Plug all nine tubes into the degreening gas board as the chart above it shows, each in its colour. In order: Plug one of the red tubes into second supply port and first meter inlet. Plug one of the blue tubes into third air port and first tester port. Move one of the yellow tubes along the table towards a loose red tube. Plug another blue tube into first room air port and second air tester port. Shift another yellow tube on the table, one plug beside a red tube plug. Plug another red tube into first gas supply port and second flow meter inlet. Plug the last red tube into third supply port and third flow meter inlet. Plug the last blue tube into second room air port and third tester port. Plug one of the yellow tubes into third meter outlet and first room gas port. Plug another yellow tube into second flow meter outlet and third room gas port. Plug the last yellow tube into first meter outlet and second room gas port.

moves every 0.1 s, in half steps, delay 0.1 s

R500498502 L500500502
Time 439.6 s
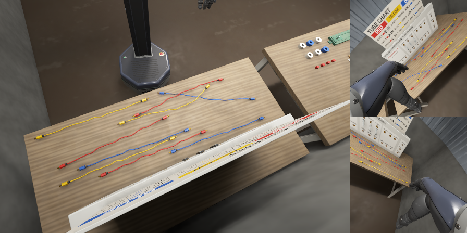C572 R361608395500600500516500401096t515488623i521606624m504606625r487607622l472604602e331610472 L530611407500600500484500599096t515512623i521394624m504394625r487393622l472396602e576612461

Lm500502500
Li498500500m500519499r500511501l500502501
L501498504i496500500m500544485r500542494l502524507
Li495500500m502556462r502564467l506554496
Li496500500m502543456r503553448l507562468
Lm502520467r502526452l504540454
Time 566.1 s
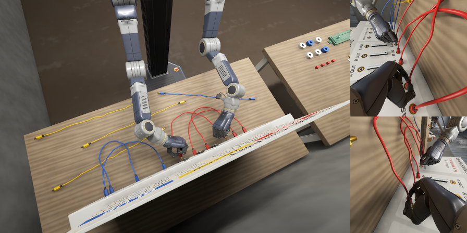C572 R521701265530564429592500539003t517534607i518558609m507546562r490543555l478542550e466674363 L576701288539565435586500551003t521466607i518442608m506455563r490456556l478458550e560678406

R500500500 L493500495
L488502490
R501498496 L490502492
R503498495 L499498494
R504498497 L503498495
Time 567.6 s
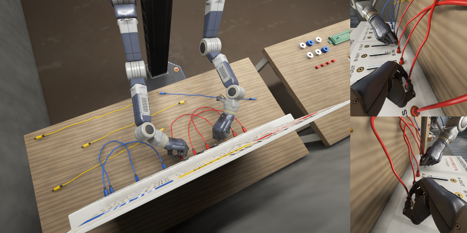C572 R521701263530565430592500539002t518534607i519558608m507545563r490543555l478542550e467671360 L575700286539564433586500550002t521465606i518441608m506455563r490456556l478458550e560676404

R502494489 L517496492
R501494487i506475480
L517496492
hold
hold
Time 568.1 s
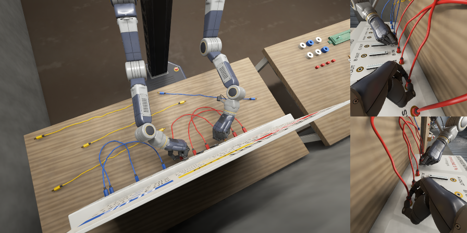C572 R522700262530564430592500539002t520534607i519558608m507545563r490543555l478542550e468670359 L576701285538564433586500550002t521465606i518441608m506455563r490456556l478458550e561675403

hold
hold
hold
L521494494498506498500
L523494493498512498500t500474481
L523494491498508500500
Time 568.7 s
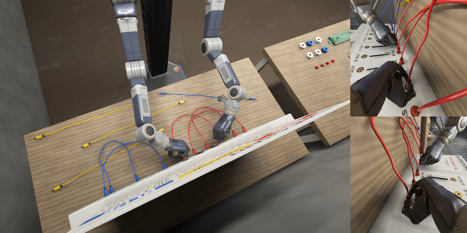C572 R522700262530564430592500539002t521534607i518558608m507545563r490543555l478542550e468670359 L576700285536563431588500547002t521465607i518441608m506455563r490456556l478458550e561675403

L519498494
L517498492i507527479
L515496493
hold
Rt500527480
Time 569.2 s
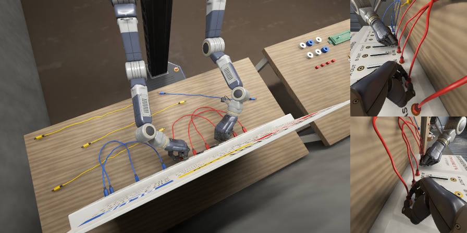C572 R522700262530564430592500539002t521534607i518558608m507545563r490543555l478542550e468670359 L577700284533564430590501544001t521464606i518440609m506455563r490456556l478458550e563673401

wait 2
R499498496t500524483i505476482 L510498500t500478485i506526481
R500498498t499512493i502488493 L506498501t499489494i503513493
R500498500t500499500i500500501 L502498502t500501500i500501500
R500496502t500498500i500502500 L500500502t500502500i499498500
R499496504t500497500i500503500 L499500504t500503500i498497500
R498498509t496503499i500498499m500499512r500497511l501497509 L498498509t497499500i500503498m500501512r500503510l501503509
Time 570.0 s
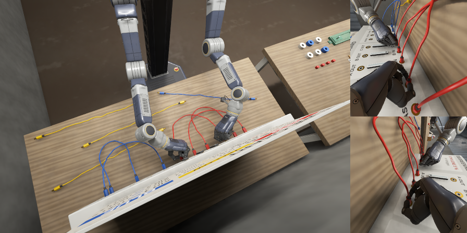C572 R522700262530564429592500539004t521533607i518559608m507545563r490543555l478542550e468671359 L577700284534563430590501545003t521465606i519440609m506455563r490456556l478458550e563674402

R492502522t497506498i501494498m500499510r500497509l501497508 L489502525t497496499i501507497m500501510r500503509l501503508
R486504532t498509497i501492497m500500505r500499504l501499504 L484506538m500500505r500502504l500501504
R489504525t500506498i501495498m500500497r500500497l501501498 L488504529i501505498m500500497r500499497l500499498
R496500509t501505498i501496498m500500497r500500497 L496500511t501496498m500500497r500500497
R502498500t500502499m500500497r500500497l501501498 L502500500t500498499m500500497r500500497l501499498
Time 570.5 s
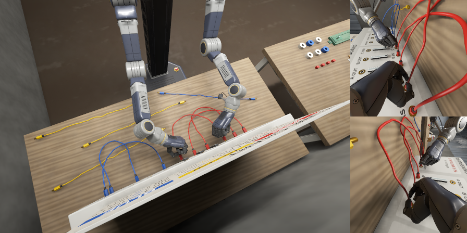C572 R520701266530564429592500539000t518536606i519556607m507544570r490541562l478540556e466675364 L575701289534563430589501545000t518464606i519443607m507456570r490459562l478460556e561679407

R504498497m500500497r500501498l500501498 L504500497m500500497r500499498l500499498
R503496493t500502499i500498499 L505496495
R504494491t500504499i500497499m500501497r500501498l500501498 L507494492t500497499i500503499m500499498r500499498
R505494487t500505498i500496498r500501498 L512492487t500496499m500499498r500499498l500499498
R506494482i501495498m500501498r500501498l500501498 L515494485i501505498m500499498
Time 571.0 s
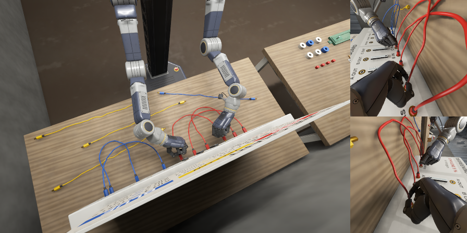C572 R520701265530564429592500539000t518537606i519556607m507544566r490541559l478541553e466674362 L575701288534563431590501545000t518463605i519443607m507456566r490458559l478459553e561678406

R509492476t500506497i501494497m500501498 L520492479t500495498m500500498r500499498
R509492467i501493497r500501498 L525492472t500494498i501506498
R511492463t499507498 L528492468t499493498m500500499
R510490459 L532492467
R510490459 L530492469l500500499
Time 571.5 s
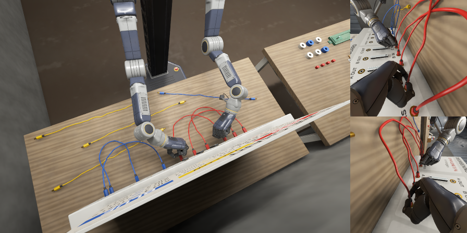C572 R521701264530565431592500540000t520537604i519556605m507545563r490543556l478542551e467670359 L576701287533564431590500543000t520464605i519444605m507455563r490457556l478458551e563674403

hold
L527490474
hold
hold
R503496485 L512496489
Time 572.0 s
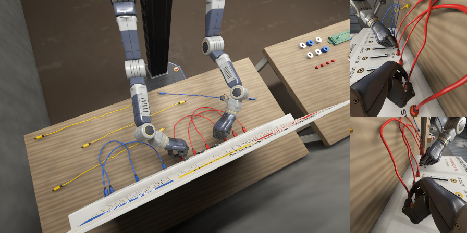C572 R522701263530565431592500540000t521537604i519556605m507545563r490543556l478542551e468669358 L576701286533564431590500543000t520463604i519443605m507455563r490457556l478458551e563674402

R500500502t498506498 L500500502t498494498
R499502506t497503499i500497500m500499502r500499502l500499501 L497502505t498497499i500502500m500500502r500501502l501501501
R500496510t497496502i499505501m500498507r500498506l500499502 L498498509t498504501i499496501m500501507r500502506l501502505
R492472528500510500500t498491503i498510502m499500508l501498507 L492474528500494500500t499508502i499491502m500500508l501502508
R482450551500522500500t499490503i499511501m499499509l501498505 L484450548500488500500t499510502i498490501r500502507
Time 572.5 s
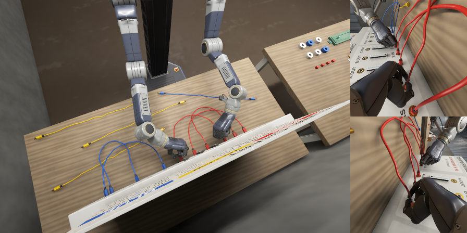C572 R521701264530564429592500539000t518536605i519556606m507544565r490541558l478541552e467673361 L576701287534563430589501545000t518464605i519443606m507456565r490458558l478459552e562677405

R478446568500532500500t500493501i499506501r500500502l500499503 L490446561500484500500t500506501i499494501m499499504r500501505
R481456574500536500500t500498499r500500502l500500502 L505456562500482500500t500502500m500501504r500501503l500500502
R486476568500536500500l500500502 L523476550500480500500m500501503r500500502e485518528
R488492562500536500500r500500502l501499502 L539494539500480500500e488514521
R490500559500538500500r500500502l500500501 L544502536502480500500
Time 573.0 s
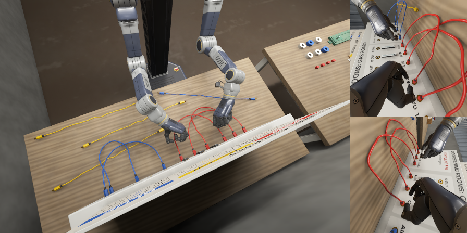C572 R515691281508564424599500511012t517527607i517566608m506543574r490541563l478539558e465687380 L576690302544563436582501558012t518472607i517434608m506456574r490460565l479461559e557685415

R492500559500538500500r500500502l500500501 L545500538502480500500
R490500561500538500500l500500501 L545498540500480500500
R491502563500538500500 L545500540500480500500
R490502561500536500500 L545502538500480500500
R490502559500536500500 L547502537500480500500
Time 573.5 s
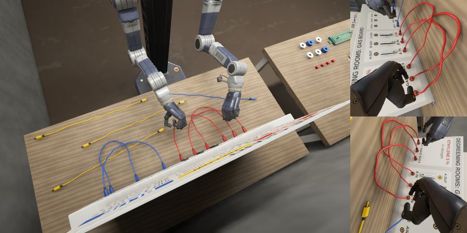C572 R512691297481564426597500475012t517528607i517566608m506543574r490541566l479539560e464693399 L589691312555564446569501572012t518472607i517434608m506456574r490460566l479461559e557688422

R490504559500538502500 L547502537500480500500
R488502560500538502500 L545502538500480500500
R488502560500538500500 L543500538500480500500
R488502560500538500500 L545500538500480500500
R490502559500538500500 L545502538500480500500
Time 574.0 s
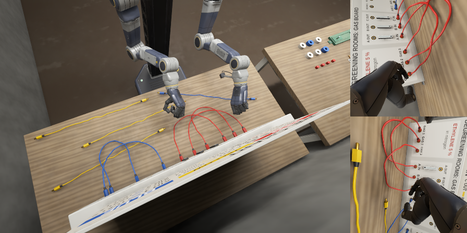C572 R508692314457564437583500444012t517528606i517566608m506543574r490541566l479539560e461695408 L602692322564564458554501584012t518472607i517434608m506456574r490460566l479461559e557690427

R488502560500540500500 L545502538500480500500
R488502560500540500500 L545504538502480500500
R490502559500538500500 L545502538500480500500
R490502559500538502500 L543504538500480500500
R488502560500538502500 L543504538500480500500
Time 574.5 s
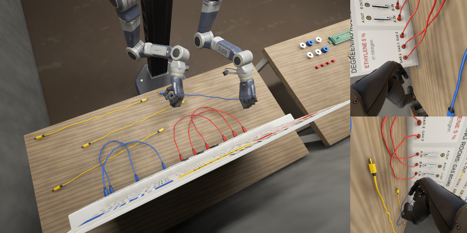C572 R505693331438565456557499418012t517528606i517566608m506543574r490541566l479539560e462695408 L616693333571564471537501593012t518472607i517434608m506456574r490460566l479461559e557692431

R490504561502538500500 L545504538500480500500
R490504557502536500500 L542504536500482500500
R491504545500528502500 L532506528500486500500
R492504532502522502500 L523506522502488500500
R493506526502518500500e518498508 L518506517502490500500
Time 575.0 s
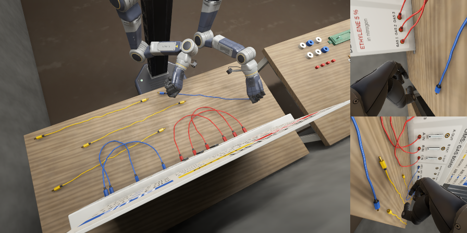C572 R502694347427564478528499404012t517528606i517566608m506543574r490541566l479539560e466694406 L627695343575565483521501598012t518472607i517434608m506456574r490460566l479461559e557692433

R494506522500518500500e523498530 L518506517500492500500
R490520521500522500500e522498538 L520520518500488500500
R485540517502528500500e520498539 L524540517500484500500
R486546511500528502500e516498525 L519546512500486498500
R488542502500522500500e508498511 L512542508500490498500
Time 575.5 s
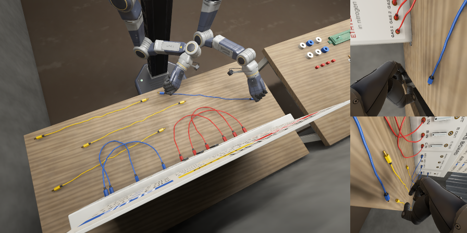C572 R499700354424565495507500400012t517528606i517566608m506543574r490541566l479539560e471694413 L634700348576565493509500600012t518472607i517434608m506456574r490460566l479461559e557693435

R489528498500512500500 L505526505500494500500
L500508502
R498500500
hold
hold
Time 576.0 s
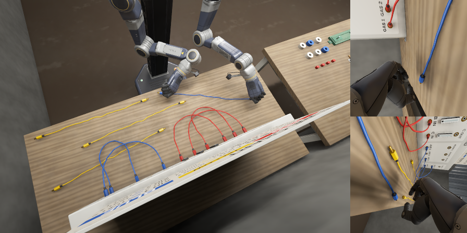C572 R498706354423564503496500400012t517528606i517566608m506543574r490541566l479539560e472694414 L636707349576565497504500600012t518472607i517434608m506456574r490460566l479461559e556693436

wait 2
R498500500
hold
R496500501
hold
R498500500
hold
R498508500502500500500 L496506501502498500500
R494534501508502498500 L494530499508490498500
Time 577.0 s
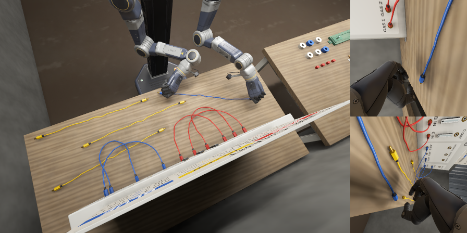C572 R497706354423564503496500400012t517528606i517566608m506543574r490541566l479539560e472694414 L636707349576565497504500600012t518472607i517434608m506456574r490460566l479461559e556693436

R490554502512504498500 L491548498512486499500
R492552502510502498500 L492546500508490500500
R496536501t500505500i501495500 L494536501504496499500t500495500i501505500
R498518502 L498520502502498500500
R498508502i501494500 L500506502i501506500
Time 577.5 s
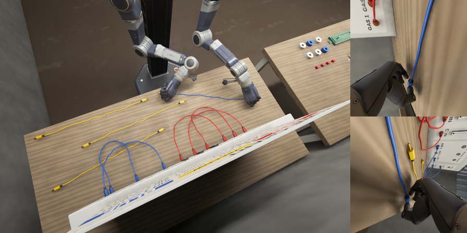C572 R496717354424564509495507400011t517528607i517565608m506543574r490541566l479539560e470694414 L634717349576564507496493600011t518471607i517435608m506456574r490460566l479461559e555693435

Ri500494500 L498504502i501505500
R498506502t500501500i501494500 Li500505500
Rt500502500i501494500 Lt501498498i501505497m500500499r500500499
Rt500499499i500498499 Lt501490494i502512493m500500497r500500497l500500498
Rt501507496i502491495m500501499r500500499l500500498 Lt502482489i504517488
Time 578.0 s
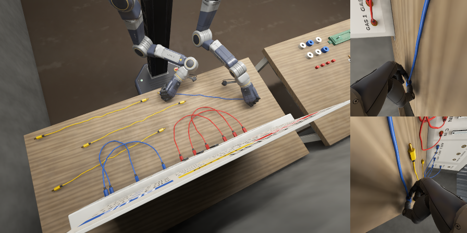C572 R496718354424565508495506400004t517533607i518561609m506543574r490541566l479539560e470694414 L634718348577564507496493600004t517468607i518440608m507456574r490460566l479461559e555693435

Rt502515491i503484490m500500497r500500497l501500497 Lt502481489i504517489m500500497r500500497l501500497
Rt503519489i505480488 Lt502479488i504519488m500500497r500500497
Ri503481489m500500497r500500497l501501497 Lm500500497l501499498
Rt502519489i502481488m500500497r500500497 Lm500500497r500500497l500500498
R496494511t503524484i505477484m500500497l500500498 L494494511t503475483i505523484m500500497r500500497l500500498
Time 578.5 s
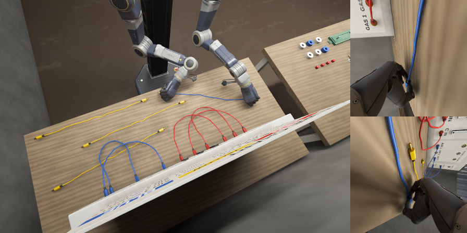C572 R496718354424565508495506400002t518534606i518559607m506543571r490540563l479539557e470694414 L634718349577564507496493600002t518466606i519442607m507456569r491460562l479460556e555693435

R491478526502496502500t503525483i505476483m500500497r500500497l500500498 L485476528500502500500t503474481i505524482m500500497l500500498
R487466537500494500500m501500497l500500498e483502516 L481464537500506500500t503474482m500500497r499499497l500499498
R488468539500494500500t502521486i504479486m501500497r500500497l500501498e488500529 L479466537500508500500t502478485i504521486m500500497l500499498
R487474535500494500500t501517489i503482489m500500497l500501498e491500535 L481474535500508500500t502482488i503518489m500500497r500499497l500499498
R488478531500492500500t500513492i502486492m500500497r499501497l500501498e489498535 L482478532500508500500t501486492i502514492r500499498l500499498
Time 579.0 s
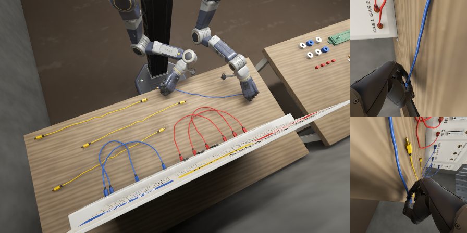C572 R494712361424565506498507400001t518535607i519559608m507543566r491540559l479540553e466695418 L631712355577564505499493600002t518466607i519442608m507456565r490459558l478459553e554694442

R488480531500492502500l500501498e489496533 L483478534500508500500m500499498
R490486522t501512492m500501498e493498524 L474470552500512500500r499498499
R496494511e500500510 L465462569500518500500
Ri497488492m500502499r500502500l500501500e503500504 L473472549500514500500t502485491i500515490m500499500
L492490518t502482489i500517488
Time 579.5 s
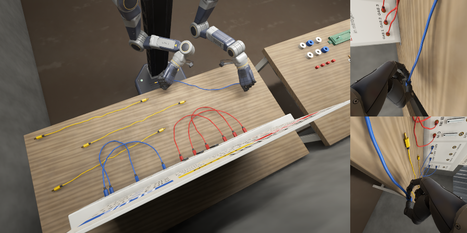C572 R492708367424564502503507400000t516535605i524557608m507544562r490541556l478541551e464694424 L624704368577564496511493599002t517466607i522442609m507455562r490458555l478458551e552695457

Lt503482489
Lt502486492i501514492r500499500
L498498500
Rt505511495i497488492m500500501
hold
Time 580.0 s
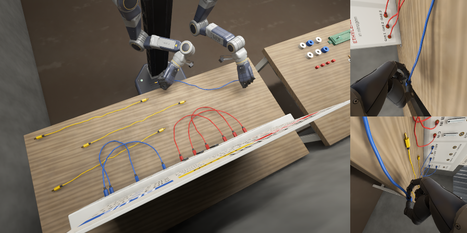C572 R492708367423564502503507400001t516535605i524557608m507545562r490543556l478542551e464694425 L623703370576564494513493599002t517466606i523443609m507455562r490457555l478458551e552695459

hold
Lt505487493i497513491
Rt501513492
hold
Li502513492
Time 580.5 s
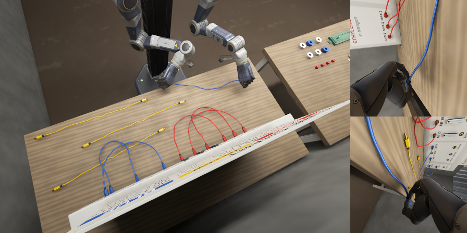C572 R492708367423564502503507400003t519534607i518558608m507545563r490543556l478542551e464694425 L623703370576564494513493599003t518466607i519442609m507455562r490457556l478458551e552695459

hold
hold
R505488487500490498500 L497486507500502500500
R512476471498480498500e498502490 L496472511500506500500
R514466460498472498500e496502482 L495462513500508500500
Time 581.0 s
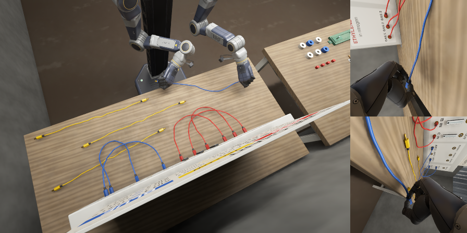C572 R493707366424565500506507400003t519533607i518558608m507545563r490543556l478542551e464694425 L623702370576564494514493599003t521467607i518443608m507455562r490457556l478458551e552695459

R515460454498466498500e494502481 L495458515500510500500
R515456456498464498500t500515491i503486491e492502483 L495460515500510500500
R512456461496464499500t500518489i503484489 L495462513500510500500
R509456463496466499500t500520487i504482487 L495464513500510500500t499486492
R507454466496466499500t501523485i505479485 L495466513500510500500
